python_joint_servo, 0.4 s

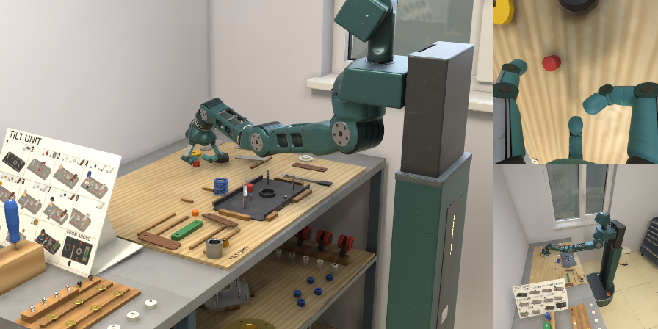R joints 20 67 37 -12 -52 -162, 738 -263 819, 20 -9 -98, -80 56 -22, 66, tips 0 -84 152, 17 10 113, -17 10 113. Torso joints 469. Base. Camera -614 1667 1629, 49 -81 -33, -86 -52 0
arm.servo_j([0.351, 1.166, 0.644, -0.218, -0.915, -2.820])
arm.gripper.move(0.066)
arm.move_thumb(0.000, -0.084, 0.152)
arm.move_index(0.017, 0.010, 0.113)
arm.move_middle(-0.017, 0.010, 0.113)
torso.move(0.469)
base.move(0.000, 0.000, 0.000)

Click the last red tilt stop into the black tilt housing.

arm.servo_j([0.347, 1.120, 0.687, -0.220, -0.912, -2.813])
arm.move_index(0.018, 0.010, 0.112)
